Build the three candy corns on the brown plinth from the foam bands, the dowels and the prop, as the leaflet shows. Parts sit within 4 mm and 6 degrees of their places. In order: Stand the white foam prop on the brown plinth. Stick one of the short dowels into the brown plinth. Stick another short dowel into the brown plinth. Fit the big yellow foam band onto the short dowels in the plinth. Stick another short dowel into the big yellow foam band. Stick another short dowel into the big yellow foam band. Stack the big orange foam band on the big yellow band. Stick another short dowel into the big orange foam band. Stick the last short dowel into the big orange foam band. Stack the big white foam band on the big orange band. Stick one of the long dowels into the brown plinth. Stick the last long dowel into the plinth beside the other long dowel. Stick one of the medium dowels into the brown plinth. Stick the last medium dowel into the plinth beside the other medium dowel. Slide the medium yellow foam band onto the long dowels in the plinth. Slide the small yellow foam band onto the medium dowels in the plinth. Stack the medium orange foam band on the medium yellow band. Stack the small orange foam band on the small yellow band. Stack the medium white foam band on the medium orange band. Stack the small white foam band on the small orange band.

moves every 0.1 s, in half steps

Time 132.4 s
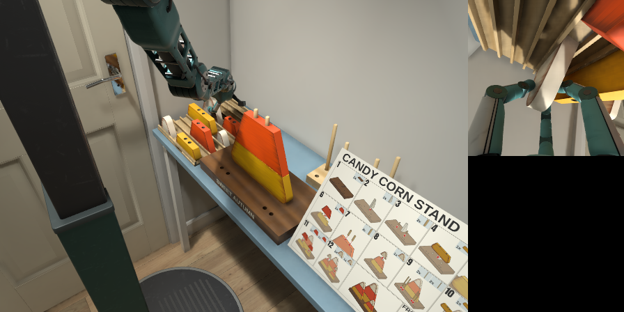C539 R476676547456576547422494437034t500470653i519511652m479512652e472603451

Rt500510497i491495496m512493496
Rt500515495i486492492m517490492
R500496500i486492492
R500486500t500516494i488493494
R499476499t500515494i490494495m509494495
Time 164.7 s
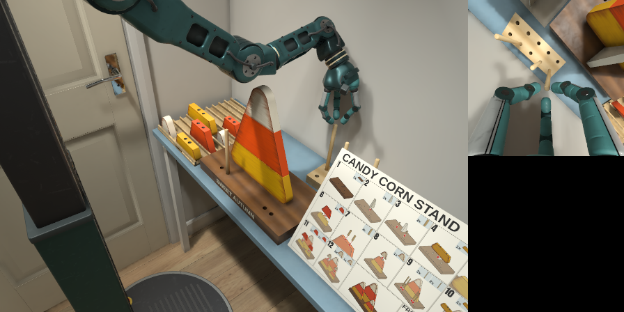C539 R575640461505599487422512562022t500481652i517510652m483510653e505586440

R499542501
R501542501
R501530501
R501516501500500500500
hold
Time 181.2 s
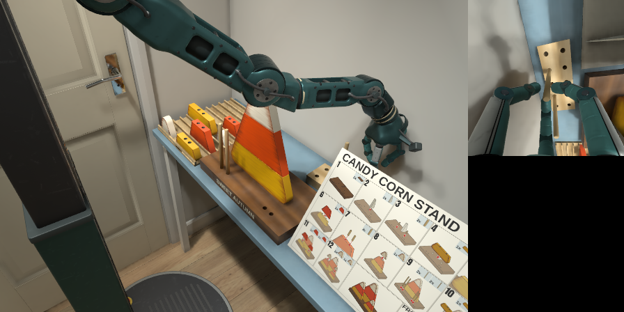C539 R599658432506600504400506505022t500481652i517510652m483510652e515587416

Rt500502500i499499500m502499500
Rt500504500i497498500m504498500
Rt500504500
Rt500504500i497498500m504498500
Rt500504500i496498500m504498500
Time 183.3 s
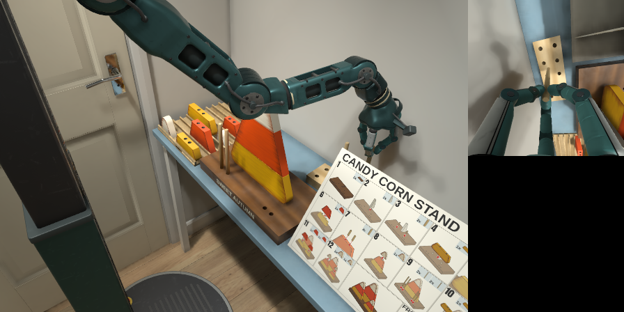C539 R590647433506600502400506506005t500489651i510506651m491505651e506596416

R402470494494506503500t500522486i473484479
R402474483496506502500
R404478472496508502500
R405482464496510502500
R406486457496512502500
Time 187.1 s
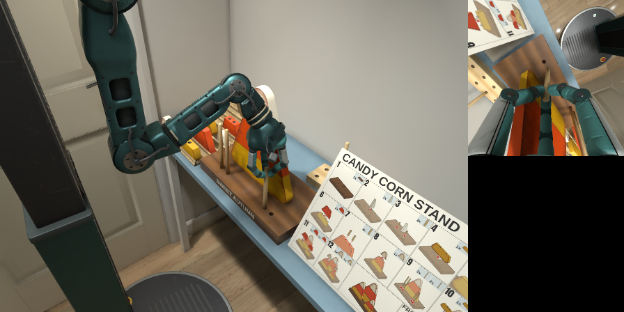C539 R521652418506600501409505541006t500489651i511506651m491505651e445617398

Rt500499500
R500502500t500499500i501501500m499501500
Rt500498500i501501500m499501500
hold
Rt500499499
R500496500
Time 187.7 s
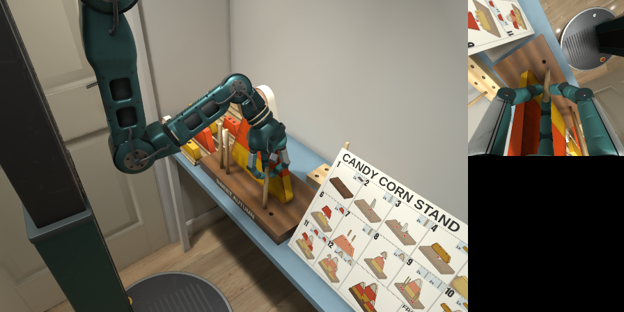C539 R521653418506600501409505541012t500485651i513507651m489507651e445617398

R500484500
R500468500500500503500t500499501i501501500m497502500
R500458500500500506500t500497502i502501501m496502501
R501456499499500507500i502501501
R503462500499500507500t500498501i502501501
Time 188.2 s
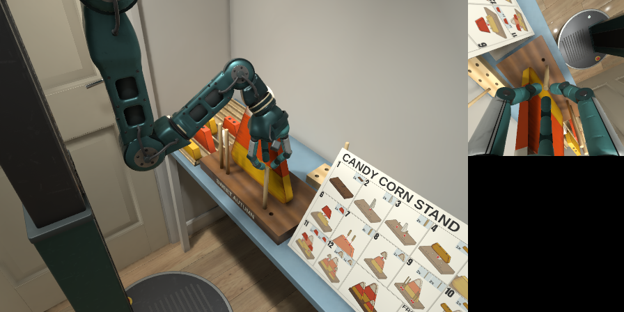C539 R521643417502600500409502541017t500483652i515508652m485509652e450617400

R500470500m499501501
R499484501500500503500t500499500
hold
R500500500
Rt500502500i498499500m503498499
Rt500504500i496498500m505497499
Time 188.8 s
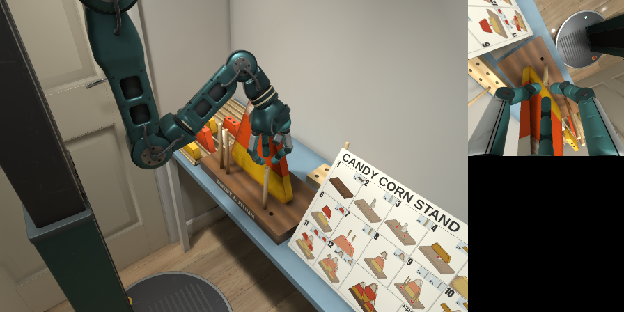C539 R521640417500600500409500541019t500482652i515509652m485509653e454617402

Rt500504500m505497500
Rt500504500i496498500m504498500
Rt500504500i496498500m504498500
Rt500504500i496498500m504498500
Rt500504500i496498500m504498500
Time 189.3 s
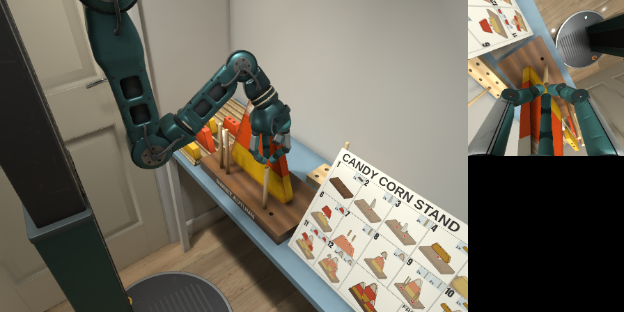C539 R521640417500600500409500541005t500489652i510506652m491505652e454617402

Rt500504500i496498500m504498500
Rt500504500i496498500m504498500
Rt500505500i496498500
Rt500504498i494497497m506496497
Rt500505497i493496496m507496496
Rt500505497m508496496
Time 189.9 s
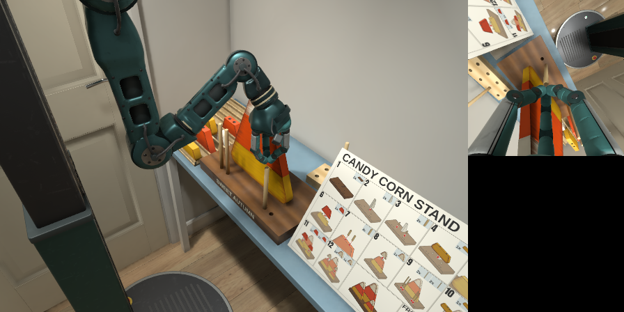C539 R521640417500600500409500541000t500492653i507504653m493504654e454617402

hold
Rt500505498
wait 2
R500524500
R500546500
R497544500
R494530500m507496496
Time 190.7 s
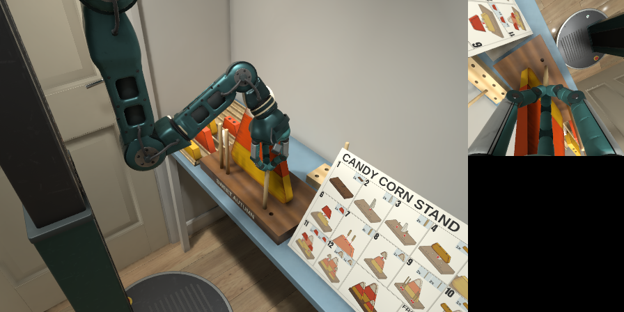C539 R521647417501600501409500541000t500492653i507504653m494504654e451617401

R493534499499500501500t500507496i491495495m510494494
R496540499
R499540501t500507497
R499538501
R497534500
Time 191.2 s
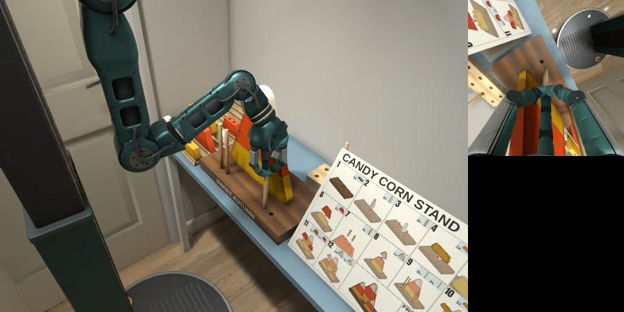C539 R521651418501600500409501541000t500493653i507504652m494504653e448617399

R496530499
hold
R496530499
hold
hold
R497522500
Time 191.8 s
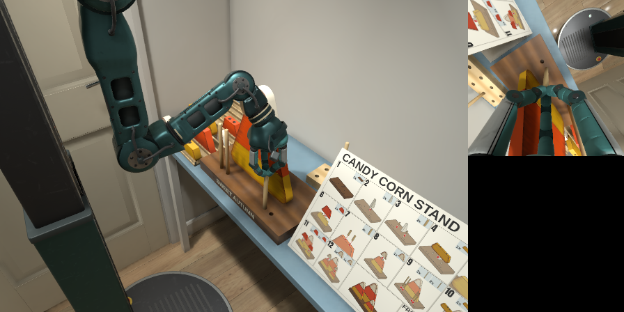C539 R521651418502600500409502541000t500493652i507504652m494504653e448617399

R500514500
R503508500
R503502500
R501494499
R501488499
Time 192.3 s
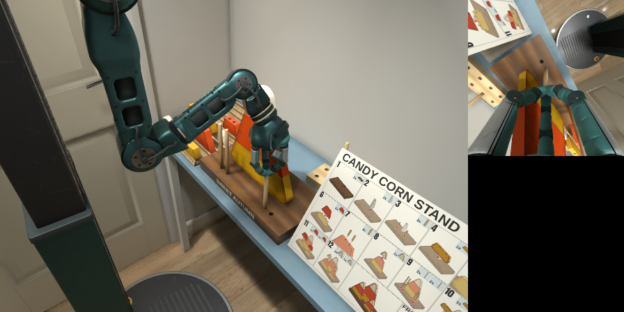C539 R521651417500600500409500541000t500493653i507504653m494504653e449618400

R500486500t500504497i494496496m507496496
R500486500t500501499i498499498m502499498
R500488500t500494499i505503499m495503499
R501490501t500498500i502501500m498501499
R501490501t500494500i505503500m494503500
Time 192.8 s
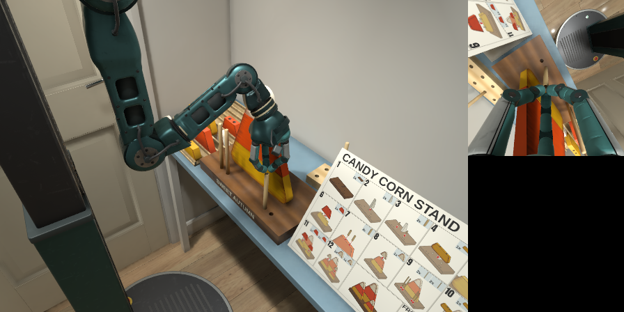C539 R522647417500600500409500541005t500489652i509505652m491505652e451617400

R500492500t500497500i503502500m497502500
R499494499t500495500i505503500m495503500
R500496500
R500498500
hold
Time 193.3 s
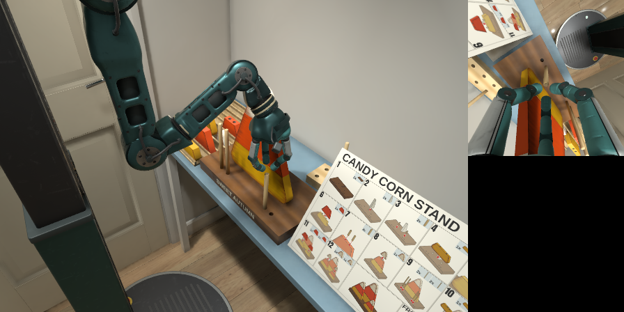C539 R522646417500600500409500541016t500484652i515508652m486508652e451617401

hold
hold
R500500500
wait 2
R511480491503494500500
R525462485507488501500t500499500m499500500
R555458496510486504500
R581466515512484505500t500499500i501501500m499501500
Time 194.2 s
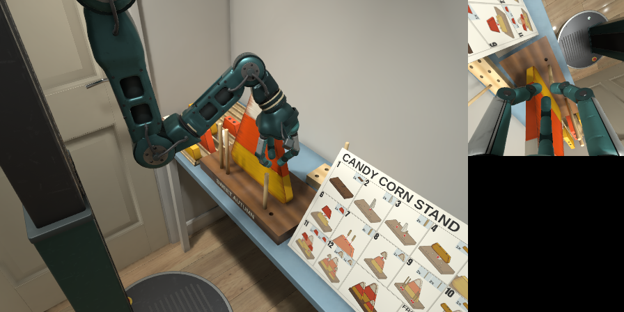C539 R527639416499600505406497534018t500483652i515509652m485509652e459617403

R591482537510486504500t500499500
R590498553504492501500t500499500m499501500
R588506564503496500500t500499500
R583508566t500499500i501501500m499501500
R583510566t500499500
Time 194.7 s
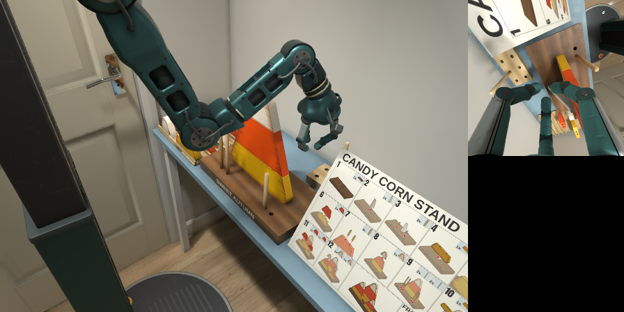C539 R552638430495599509404493526020t500481652i516509652m484509652e482611411

R585514564500500497500
R588516564497500497500
R588518561
R584524556497498497500
R574532546497498497500
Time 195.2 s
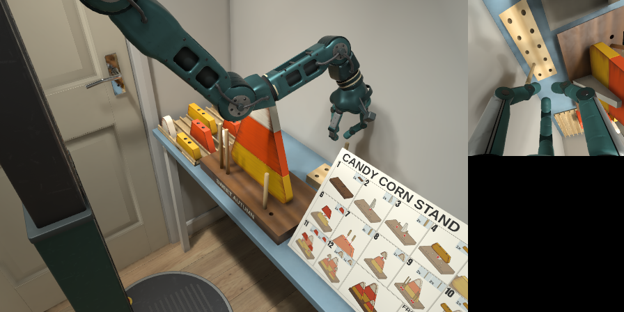C539 R575643447495600507404494526022t500481652i517510652m483510652e501597422

R551538530
R526536513500500497500
R510524504
hold
hold
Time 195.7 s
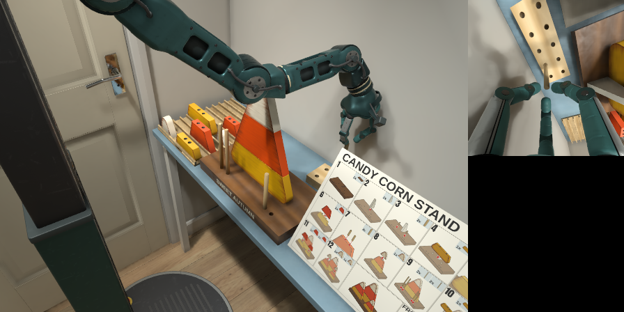C539 R583650451496600506403495525022t500481652i517510652m483510652e508591426

hold
hold
hold
hold
R497520500499500499500
R496540502
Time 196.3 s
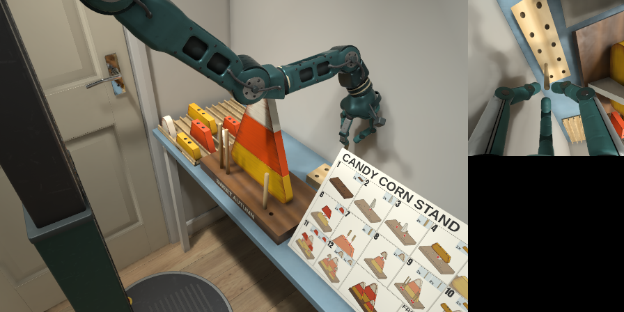C539 R583651451497600506403495525022t500481652i517510652m483510652e507591426

R496540502
R499528501
R500516500
hold
hold
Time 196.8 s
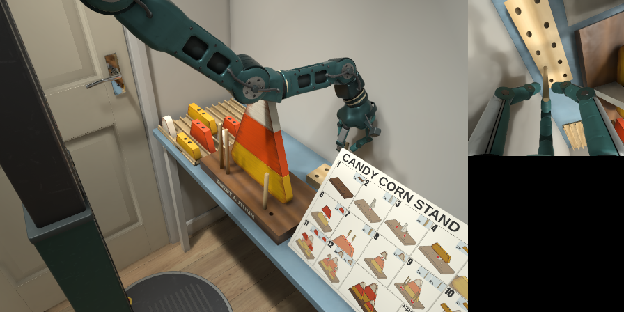C539 R582658451497600506403496525022t500481652i517510652m483510652e507591426

Rt500503500i498499500m502499500
Rt500505500i496498500m504498500
Rt500505500i496498500m504498500
Rt500505500i496497500m504497500
Rt500503499i496498498m504498498
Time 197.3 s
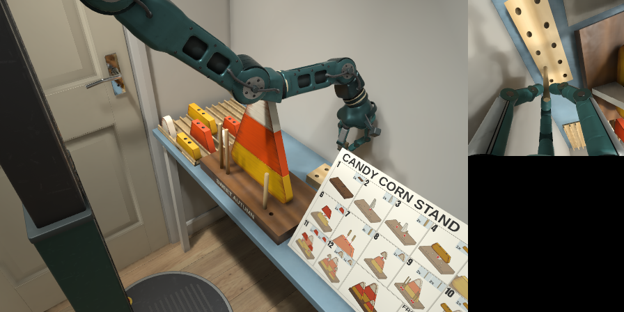C539 R582658451497600506403496525011t500487652i512507653m488507653e507591426

Rt500513493i483490490m517490490
Rt500502499i497498499m503498499
Rt500509496i488493494m512493494
Rt500517491i478487485m522487485
Rt500522487i473484479m527485479
R500498500t500519489i476486482m524486482
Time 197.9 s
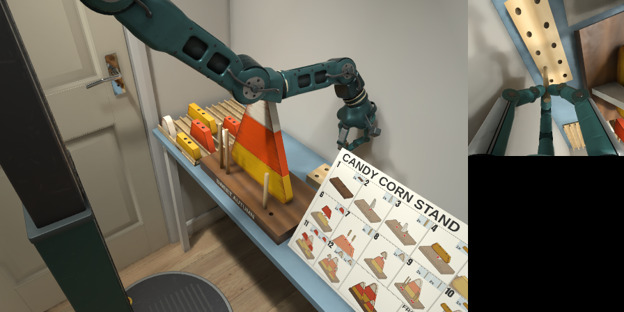C539 R582658451497600506403496525005t500490651i510506651m490506651e507591426

R500484500t500516490i478487484m522487484
R500468500t500515491i480488486m520489486
R500466500t500514492i481489487m519489487
R500472500t500513493i482489488m518490488
R500482500
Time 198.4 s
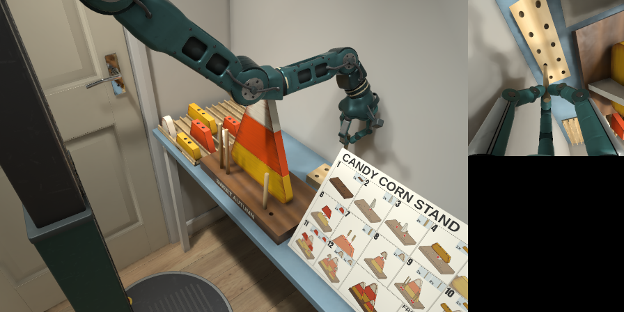C539 R582652451497600506403496525006t500490651i510506652m490506652e507592426

Ri482490488
Rt500512493i483490489m517490489
hold
Rt500515491i480488486m520489486
Rt500523485i470483476m529483476
Rt500525483i468482472m532482472
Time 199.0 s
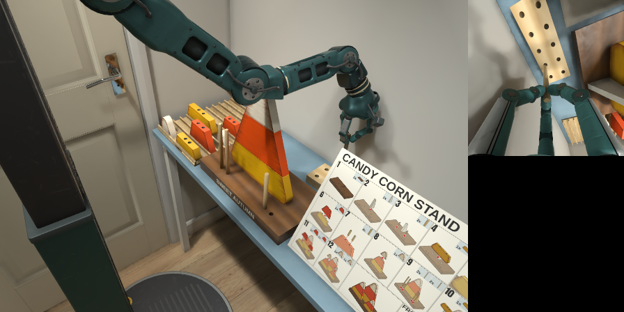C539 R583651451497600506403496525005t500490651i510506651m490506651e507592426

Rt500526482i468481471
Rm532481471
Ri467481470m533481470
Rt500526481i466481469m534481469
Rt500527481
hold
R497498497i465480467m535480467
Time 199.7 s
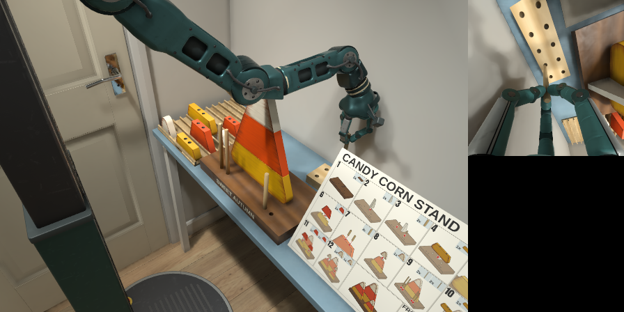C539 R583651451497600506403496525005t500491651i510506651m490506651e507592426

R483490489499500501500
R466480477
R445474463497502500500
R429474451496504502500
R423476442494508500500
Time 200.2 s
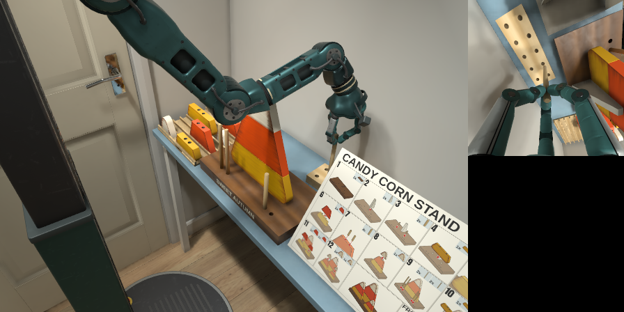C539 R569645442497600503404496527005t500491651i510506651m490506651e497601421

R421478438493510499500
R422484434493512499500
R424490432494516497500
R423496430496524496500
R424502432497528494500
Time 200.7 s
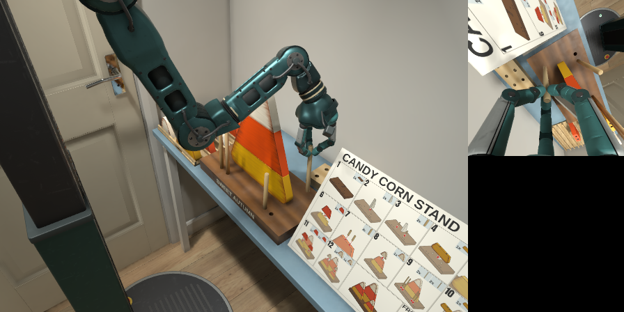C539 R550642426501600499409501541005t500491651i510506651m490506651e478612411

R424506438500532497500
R424510447504534501500
R425516458509532505500
R428522469509526508500
R450530481506516508500
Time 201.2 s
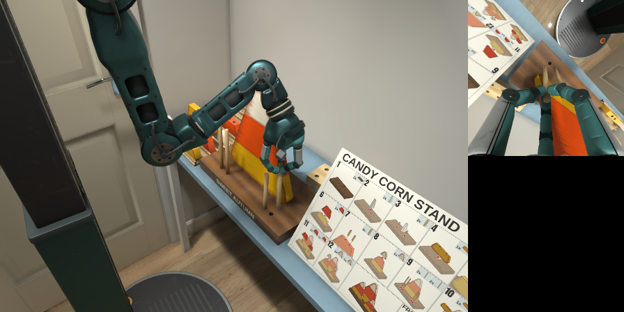C539 R528646412499600505425496566005t500491651i510506651m490506651e460617404

R474532490503506506500
R491520498500502503500
hold
hold
hold
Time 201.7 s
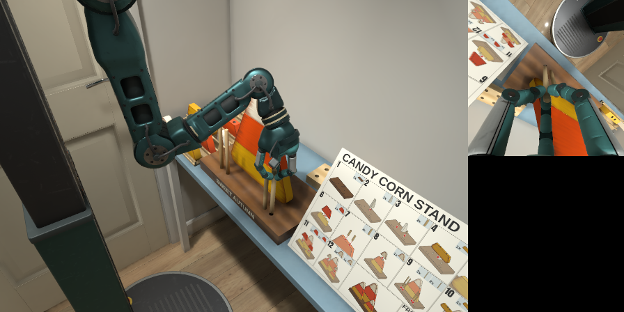C539 R526649412498600505426495567005t500491651i510506651m490506651e456617402

hold
hold
hold
R499504501
R499506501
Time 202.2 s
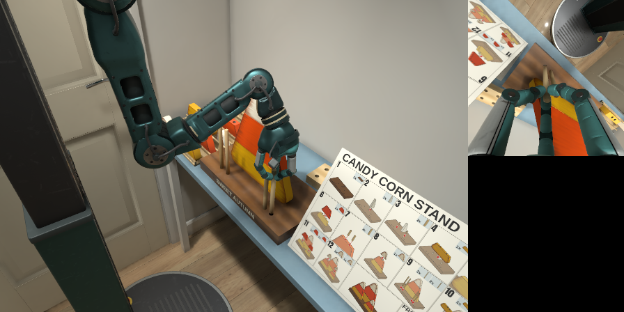C539 R526650412498600505426495567005t500491651i510506651m490506651e456617402

R499508501
R500510500
R500516500
R497518500
R497512500
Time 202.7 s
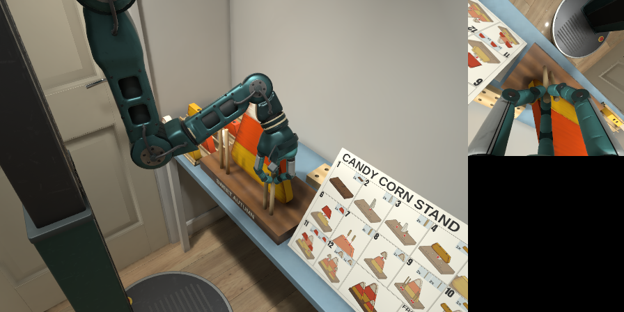C539 R525652412498600506426495567004t500491651i510506651m490506651e455617402

R497510500i464480466m536481466
hold
hold
R501504499t500528481i463480465m536480466
R503502500t500522486i470484476m530484476
R503502500t500508496i489494494m511494494
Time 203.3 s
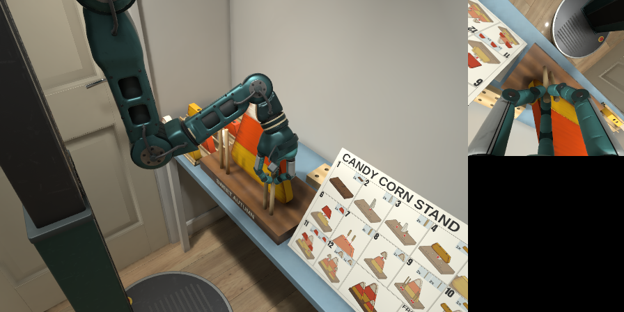C539 R526652412498600505426495567005t500491651i510506651m490506651e455617402

Rt500499500i500500501m500500501
Rt500499500i501500500m499500500
R500502500t500499499i501501499m499501499
Rt500498499i501501499m499501499
Rt500497499i502501499m498501499
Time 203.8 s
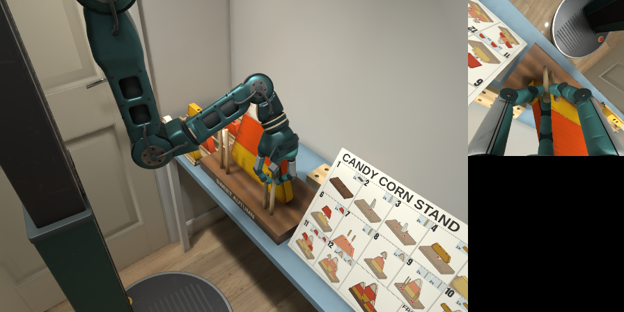C539 R526653412498600505426495567010t500488651i512507651m488507651e455617402

hold
R500496500t500499500
R500484500t500498501i501501501m499501501
R500468500t500497502i502501501m498501501
R499458501496500499500t500497502i502501501m498501501
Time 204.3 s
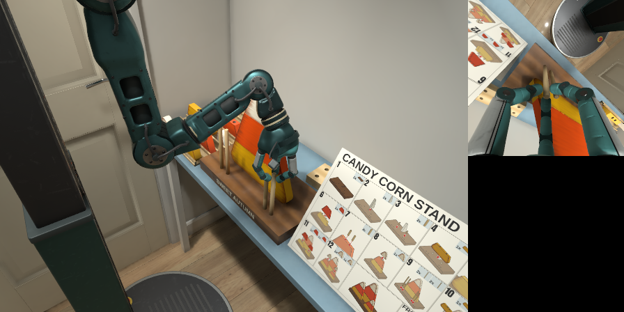C539 R526649412498600505426495567016t500484651i514508652m486508651e456617402

R499456501491500498500
R499460501493500496500t500499501
R499470501496500499500
R499484501497500500500t500499500
hold
